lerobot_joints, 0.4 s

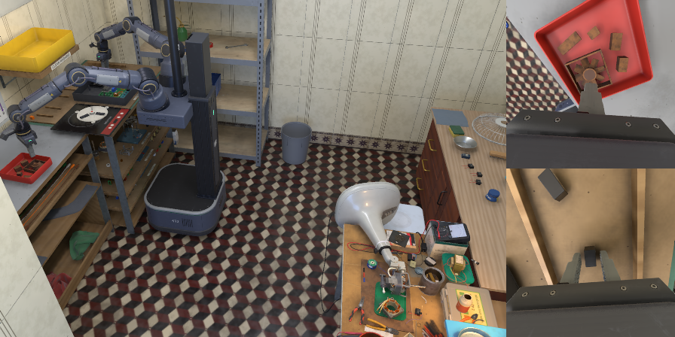R joints 20 69 -7 38 -12 61 -14, 651 -432 33, 9 -1 -100, -7 -100 0, 32. L joints 34 58 -21 41 4 69 12, 506 617 87, 0 0 -100, 83 -55 0, 0. Torso joints 558. Base. Camera -838 2051 1316, 14 -77 -62, -98 -19 1
{"right_j1.pos": 20.1, "right_j2.pos": 69.2, "right_j3.pos": -7.0, "right_j4.pos": 37.7, "right_j5.pos": -11.6, "right_j6.pos": 61.1, "right_j7.pos": -14.3, "right_grip.pos": 29, "left_j1.pos": 34.0, "left_j2.pos": 57.5, "left_j3.pos": -21.4, "left_j4.pos": 41.3, "left_j5.pos": 3.9, "left_j6.pos": 68.9, "left_j7.pos": 11.8, "left_grip.pos": 0, "t1.pos": 557.6, "forward.pos": 0.0, "left.pos": 0.0, "turn_left.pos": 0.0}

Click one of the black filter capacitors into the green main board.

{"right_j1.pos": 20.0, "right_j2.pos": 69.8, "right_j3.pos": -7.2, "right_j4.pos": 37.3, "right_j5.pos": -11.8, "right_j6.pos": 61.0, "right_j7.pos": -14.1, "right_grip.pos": 0, "left_j1.pos": 34.0, "left_j2.pos": 57.5, "left_j3.pos": -21.4, "left_j4.pos": 41.3, "left_j5.pos": 3.9, "left_j6.pos": 68.9, "left_j7.pos": 11.8, "left_grip.pos": 0, "t1.pos": 557.6, "forward.pos": 0.0, "left.pos": -0.2, "turn_left.pos": 0.0}
